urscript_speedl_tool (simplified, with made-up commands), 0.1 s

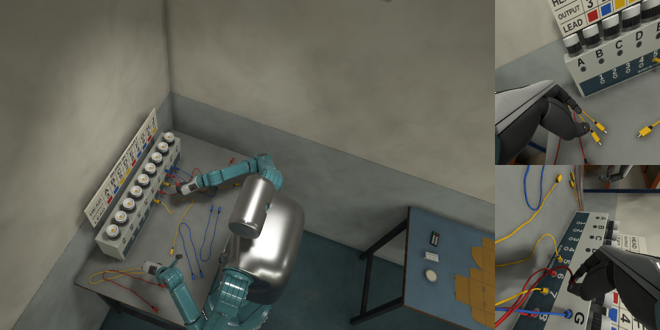R -135 1574 874, -57 64 52, -67 0 -74, 0, tips 15 37 124, 16 58 125, 6 45 63. L -204 1591 464, 1 95 33, 98 5 -17, 12, tips 15 -28 124, 15 -66 125, 6 -44 74. Base. Camera 1726, 11 83 54, 99 -14 0

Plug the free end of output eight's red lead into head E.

right: speedl(in_tool([-0.025, 0.204, 0.018, -0.69, 0.00, -0.55]), a=5)
right: rq_move(255)
right: set_thumb([0.000, 0.000, 0.000])
right: set_index([0.000, 0.000, 0.000])
right: set_middle([0.000, 0.000, 0.000])
left: speedl(in_tool([0.000, 0.000, 0.000, 0.00, 0.00, 0.00]), a=5)
left: rq_move(223)
left: set_thumb([0.000, 0.000, 0.000])
left: set_index([0.000, 0.000, 0.000])
left: set_middle([0.000, 0.000, 0.000])
set_base([0.000, 0.000, 0.00])
